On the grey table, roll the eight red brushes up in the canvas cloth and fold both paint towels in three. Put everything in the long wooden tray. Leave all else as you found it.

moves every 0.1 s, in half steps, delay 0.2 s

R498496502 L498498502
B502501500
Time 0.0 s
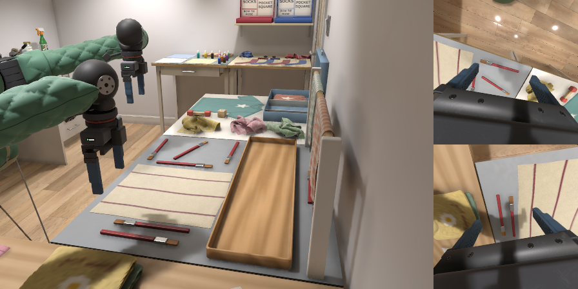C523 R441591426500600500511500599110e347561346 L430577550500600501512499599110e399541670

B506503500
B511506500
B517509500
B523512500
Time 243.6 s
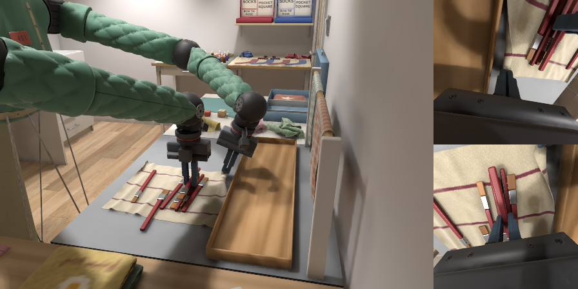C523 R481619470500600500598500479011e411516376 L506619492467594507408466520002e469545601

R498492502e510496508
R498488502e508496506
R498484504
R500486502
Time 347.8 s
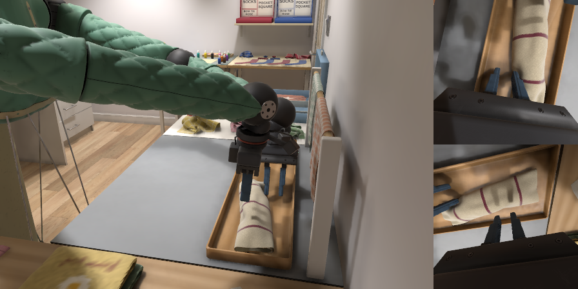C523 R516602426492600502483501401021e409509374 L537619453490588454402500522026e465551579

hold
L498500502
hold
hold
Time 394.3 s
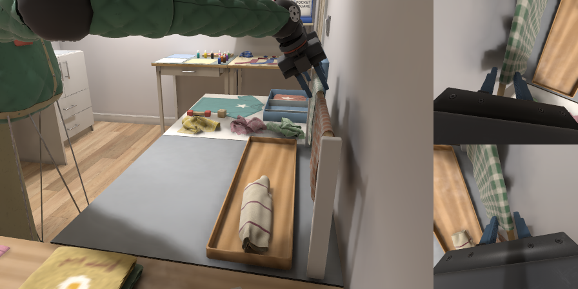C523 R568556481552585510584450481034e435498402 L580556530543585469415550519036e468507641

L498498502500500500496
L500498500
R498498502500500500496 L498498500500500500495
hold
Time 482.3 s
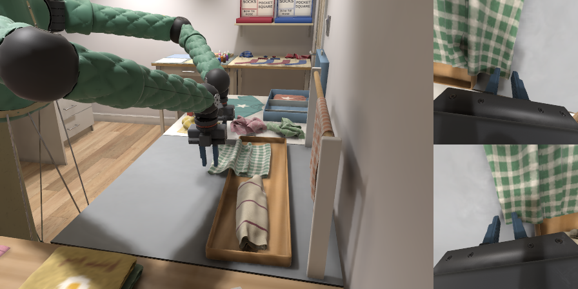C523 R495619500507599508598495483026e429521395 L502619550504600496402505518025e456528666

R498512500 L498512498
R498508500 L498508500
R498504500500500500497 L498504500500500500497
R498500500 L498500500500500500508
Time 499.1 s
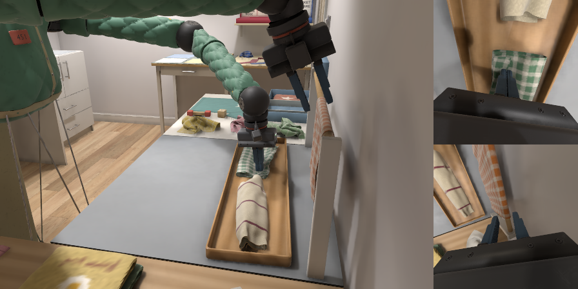C523 R547544406542591501589459480030e401493369 L533621497510599498406510532008e472529607

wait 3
L498498502500500500505
hold
L500498500500500502510
hold
L502498500500500504504
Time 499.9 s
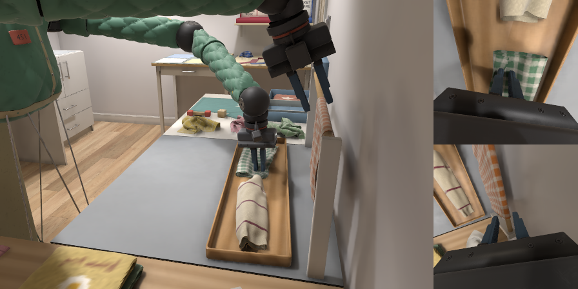C523 R547544406542591501589459480030e401493369 L533621497510600498406510532017e472529607

L504496500500500504500
L504498500502500506505
L504496500502500506500
L504496500500500504505
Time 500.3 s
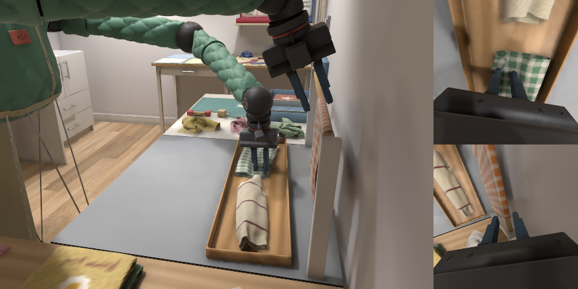C523 R547544406542591501589459480030e401493369 L534621496506600499405506532027e472529605

L504496502500500504500
L502498502502500506504
L502498500502500506500
L504498498502500506505
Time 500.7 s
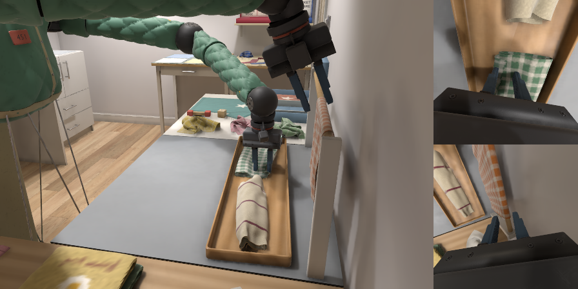C523 R547544406542591501589459480030e401493369 L535621496502600500405502532036e472530603

L504498500500500506500
L504498500500500506504
L504496502
L502496500500500502505
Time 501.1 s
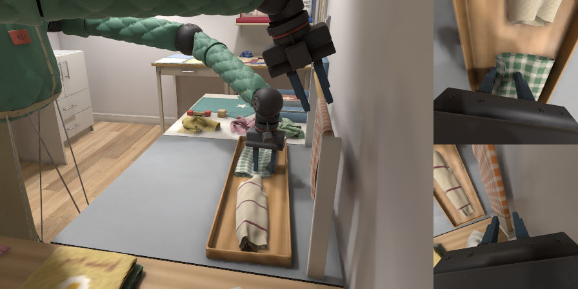C523 R547544406542591501589459480030e401493369 L537622496497600500405498532045e472531600

L504496502
L502498500500500500505
L502496500
L502498500
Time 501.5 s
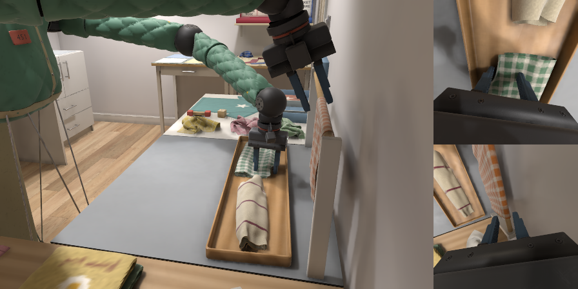C523 R547544406542591501589459480030e401493369 L538621495496600500405496532055e472531599

L504496500500500502497
hold
L500496500500500500509
L498498502
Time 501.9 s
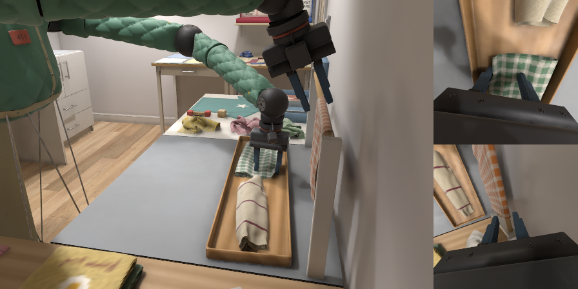C523 R547544406542591501589459480030e401493369 L538621495495600501405495532052e472532597

hold
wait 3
L500494502500500500503
L500492502500500500506
L500488502
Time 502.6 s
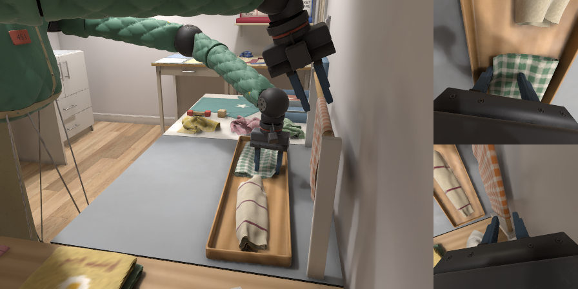C523 R547544406542591501589459480030e401493369 L539622495496600501405496532056e472532597

L500486502
L502482500
L502478500
L502472502
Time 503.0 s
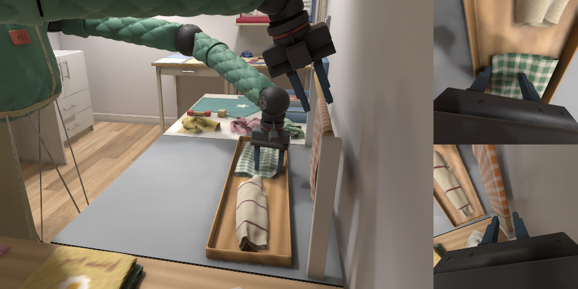C523 R547544406542591501589459480030e401493369 L539619495496600501405496532060e472531597

L500466502500500500497
L496460500500500498497
L492452498500498496500
L488444496498496496496
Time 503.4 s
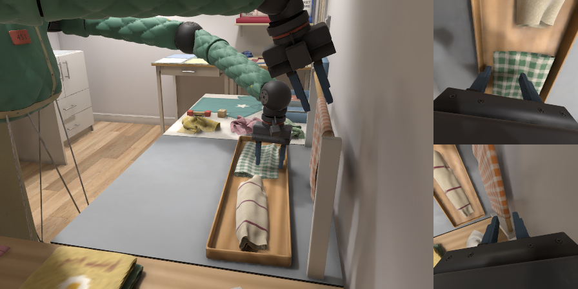C523 R547544406542591501589459480030e401493369 L540613494496600501405496532057e473527598

L486438494496496494491
L484442494496496494500
L484446494496496494500
L488454494498496494500
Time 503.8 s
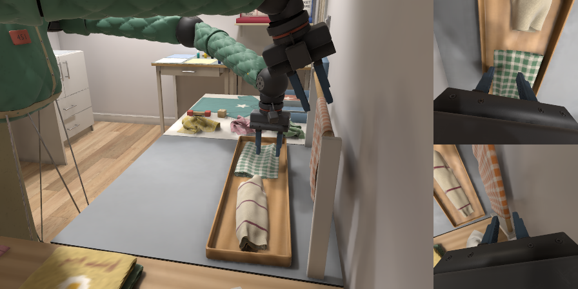C523 R547544406542591501589459480030e401493369 L538604493500600499404500529048e474521602

L490468496498496496500
hold
L498492502500500500497
hold
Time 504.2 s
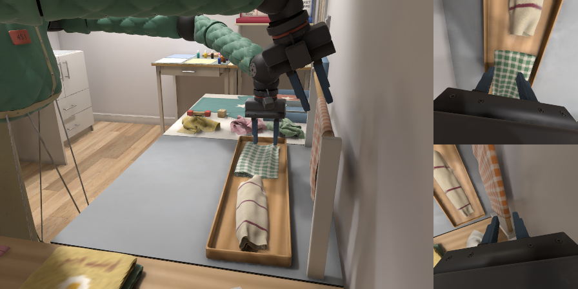C523 R547544406542591501589459480030e401493369 L535596492503600497404504527048e474518604

L498496502
hold
hold
hold
L498484498498498498500
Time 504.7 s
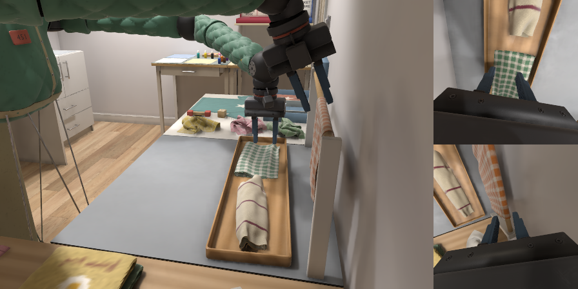C523 R547544406542591501589459480030e401493369 L535596492503600498404504527045e474517604

L498470490498498496493
L496450480496496494500
L494436472494496490488
L496422468494496488500
L496416464494496488500
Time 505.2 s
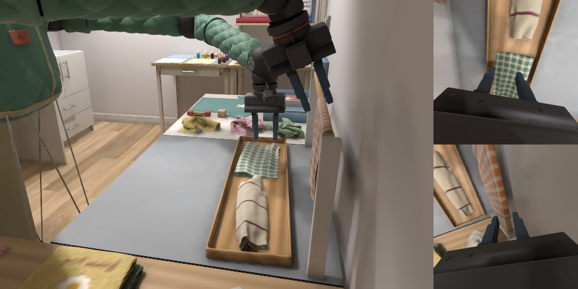C523 R547544406542591501589459480030e401493369 L535589489506600496403507525032e474513604

L496416462494496488500
R498496504 L498422462494498488500
L504428466494500488500
L508432468494500488497
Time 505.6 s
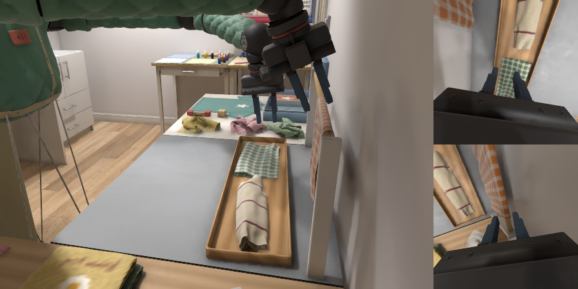C523 R547544406542591501589459480030e401493369 L535571480516598492404518522033e474505601

L512432468494500488500e498476460
L516434466494500490500e496476456
L520436464494500490500
L524444464494502490500
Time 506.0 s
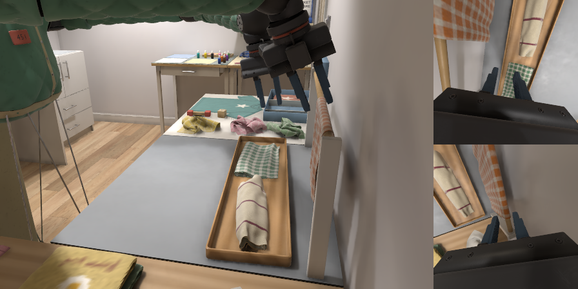C523 R547544406542591501589459480030e401493369 L538558473524596488406526521030e474497597

L528456468496502490500
L530468468496500490500
R500500502 L538482466496500490500
R502506502 L546490464496500490500
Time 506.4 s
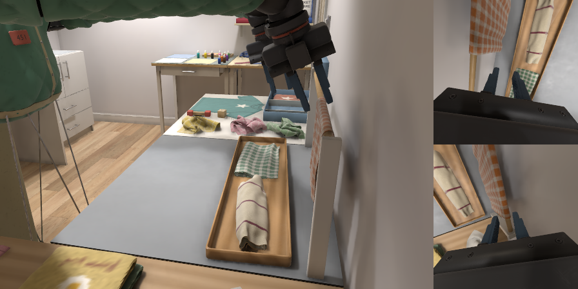C523 R547544406542591501589459480030e401493369 L544549465530594485408533521030e473493590

R504512502 L552496462496500492500
R504514502e524506516 L554496464496502492500
R504512500e524508516 L544496472496502492500
R504506502 L532494482
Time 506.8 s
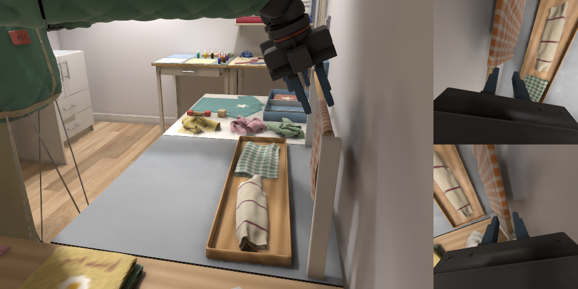C523 R548546406542591501589459480030e402493370 L553549458534592483409537520030e472495578

R500504504 L514494494
L504494502
hold
hold
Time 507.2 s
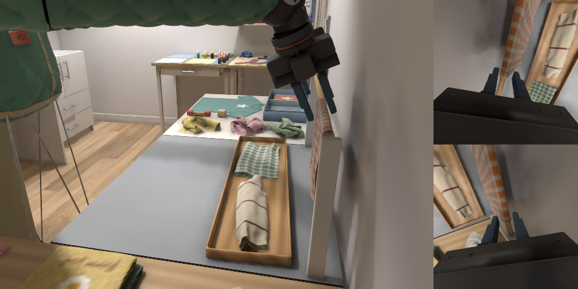C523 R549548406542591501589459480030e402494370 L559549454537591481411540520030e471496574

hold
hold
hold
R498494502
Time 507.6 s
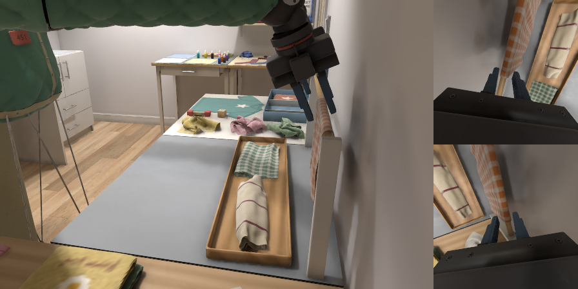C523 R549548406542591501589459480030e402494370 L559549454537591481411540520030e471496573

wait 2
R496496502
hold
R498500502 L498498502
R502504502 L500504502
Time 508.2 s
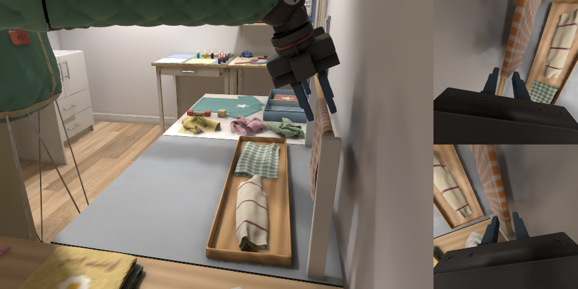C523 R549548405542591501589459480030e402494370 L559549454537591481411540520030e471496574

R504512502 L504512502
R506518502 L506520500
R506522502 L506522500
R504520500 L502522500
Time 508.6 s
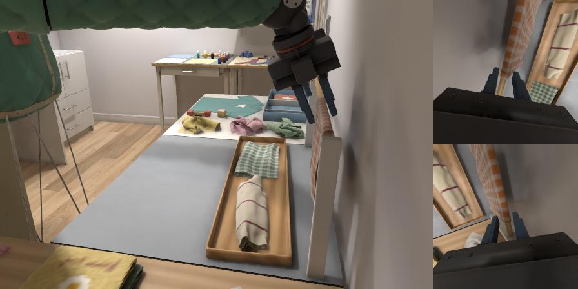C523 R550550405542591501589459480030e403495371 L560551454537591481411540520030e471497572

R500516500 L500516504
R496510502 L496510504
R494504504 L496504504
R494502504 L494504504
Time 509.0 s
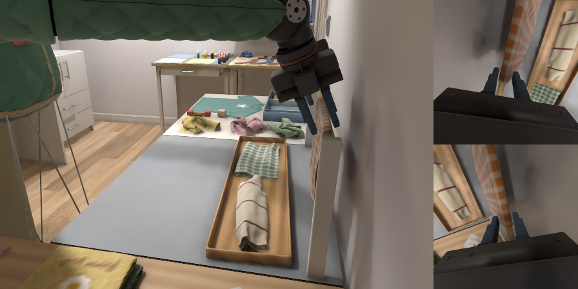C523 R551555405542591501589459480030e404497371 L561556453537591481411540520030e471500572

R496504502 L494504502
R498506502 L496506502
R498510502 L496510502
R498510502 L498512502
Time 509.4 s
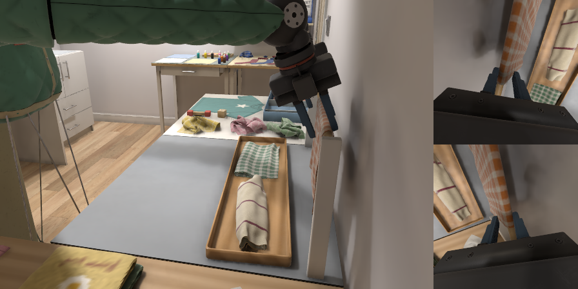C523 R550557405542591501589459480031e404497371 L561557454537591481411541520031e471500572

R498512502 L498512502
R500514502 L498512500
R500514502 L498514500
R500514502 L498514502
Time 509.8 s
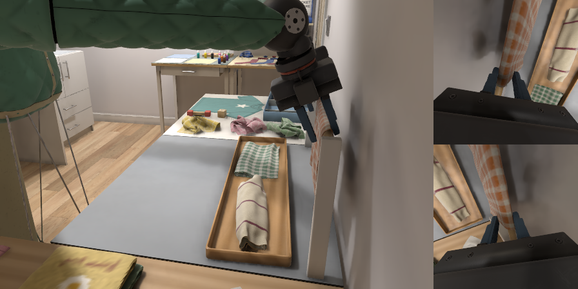C523 R551559405543590501589458480031e404498371 L562559453538591481411541520031e471502571

R500514502 L498514502
R500514502 L500514502
R500514502 L500516500
R502514502 L500514500
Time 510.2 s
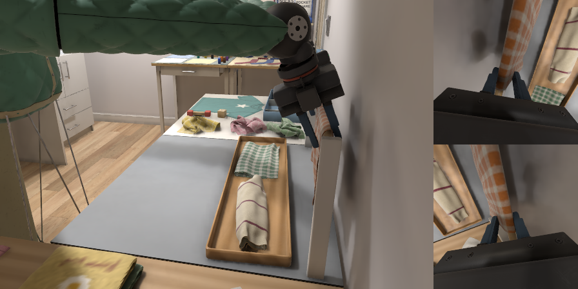C523 R553562405543590501589458480031e405500372 L563562453538591481411541520031e471503570

R502512502 L500512500
R500510502 L498510502
R500508502 L498508502
R500506504 L498506502
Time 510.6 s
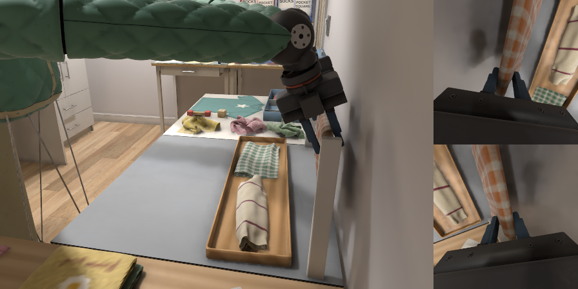C523 R554564404542591501589459480031e407501373 L565565453537591481411541520031e470505568

R498506504 L498506500
R498502504
R498502502
hold
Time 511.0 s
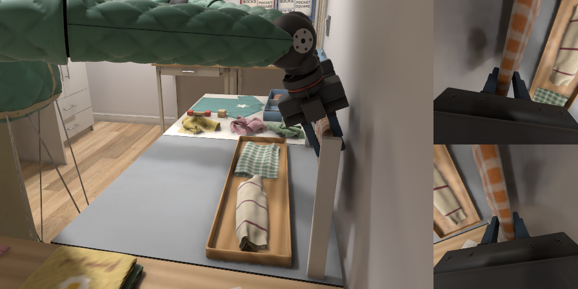C523 R554566404542591501589459480031e407501373 L565566453537591481411540520030e470506567

R496498504
hold
hold
hold
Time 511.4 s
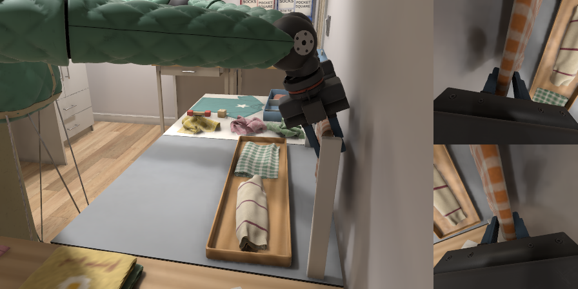C523 R555566404542591501589459480031e407501373 L565566452537591481411540520030e470506567

hold
hold
hold
hold
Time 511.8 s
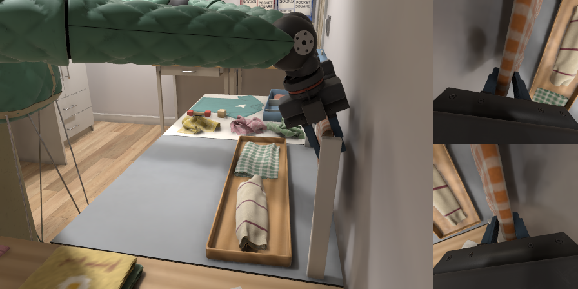C523 R555566404542591501589459480031e407501373 L565566452537591481411540520030e470506567

hold
hold
hold
hold
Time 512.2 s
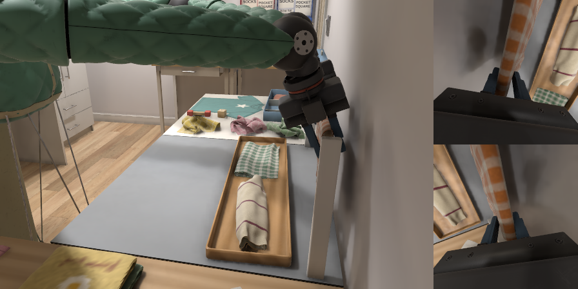C523 R555566404542591501589459480031e407501373 L565566452537591481411540520030e470506567

hold
R496498504500500500495 L494498502500500500496
hold
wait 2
R492498504 L492500504
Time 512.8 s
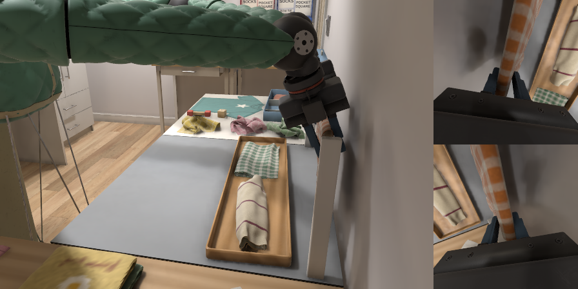C523 R555566404542591501589459480027e408501373 L566566452537591481411540520027e470506567

hold
R494498504500500500495 L494500504500500498494
hold
R492498504500500500494 L490500504498500500495
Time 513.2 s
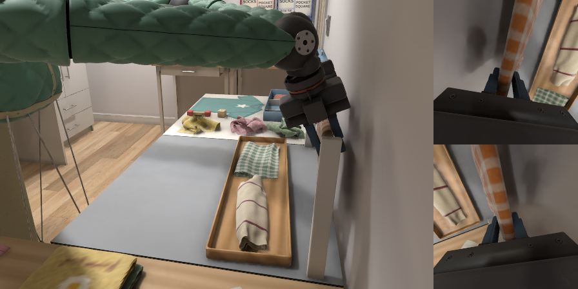C523 R555566404542591502589459480024e408501373 L566566452537591481411541520024e470506567

L492498502
R492498504498500500494 L492498504500500500493
R494496502
L492498502
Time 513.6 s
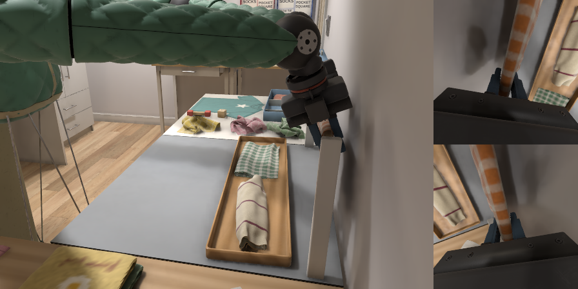C523 R556566404541591501589460480019e408501374 L567566452537591481411540521019e470506567

R494496502500500498500 L494498502
R496496502 L496498502
R498496502 L496496502
R500496502 L498496502
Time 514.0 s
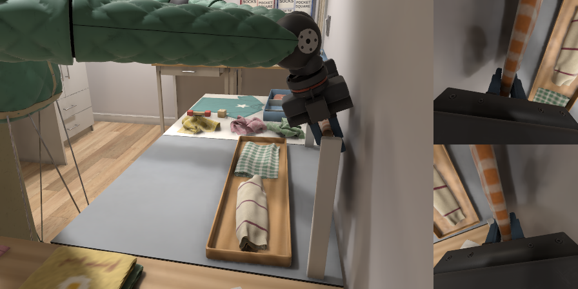C523 R556566404542591501589459480019e408501374 L567566452537591481411540520019e470506566

R500494502 L500496502
R502494502500500500510 L500494500498500500510
L502494500
R504494500500500500505 L502494500500500500505
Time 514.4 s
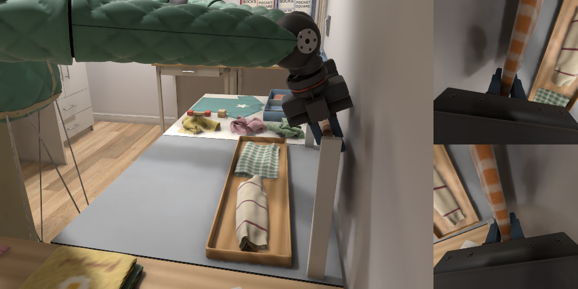C523 R556566404542591501589459480019e409502374 L567566452537591481411541520019e470506566

R504492500 L502496502
R502494502 L500496502
R502492502500500500503 L502494504500500500503
hold
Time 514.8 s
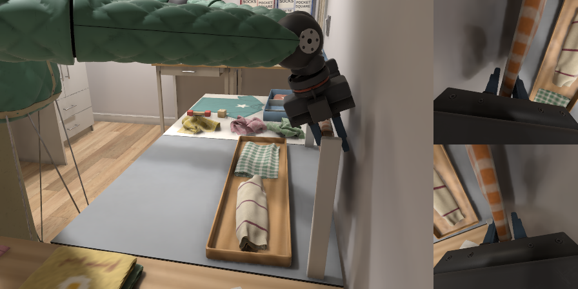C523 R557565403542591501589459480025e409502375 L567566452537591481411540520025e469506565

hold
R502496504
R500494504 L498494504
L498492502
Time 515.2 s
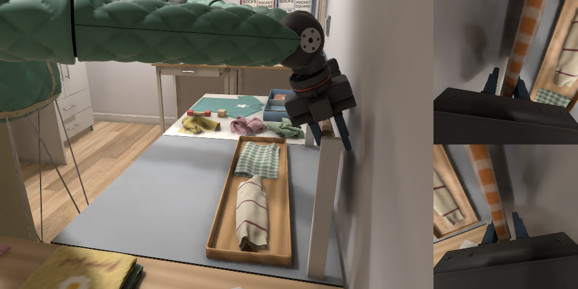C523 R557565403542591502589459480029e410502375 L568566452537591481411540520029e469506564

R498490504 L498490502
R498488504 L496488504
R496484504 L494484504
R494482504 L494482504
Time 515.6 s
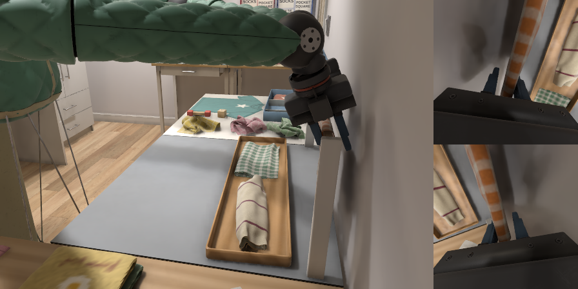C523 R557565403542591502589459480029e409501375 L568565452537591481411540520029e469506564

R494480504e518500514 L494482504
R494480504e516496514 L494482506
R494480504e518500514 L494480506
R494482504 L494482504
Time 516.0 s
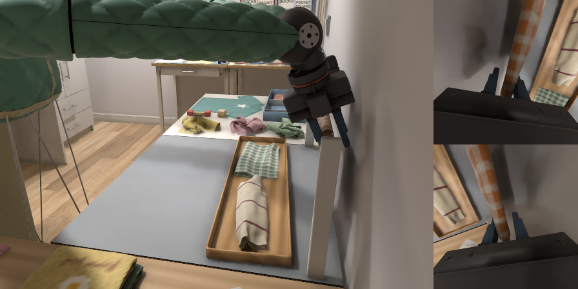C523 R556563404542591502589459480029e409499374 L567563452537591481411540520029e470505566

R496482504 L494482504
R496484502 L494484504
R496484502 L496486504
R496486502 L496486504
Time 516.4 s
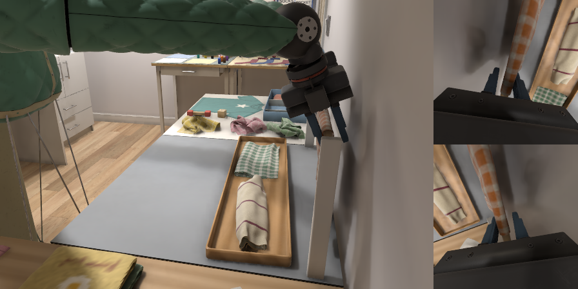C523 R555561404542591502589460480029e408499374 L566561452537591481411540520029e470503567

hold
R498490502
hold
hold
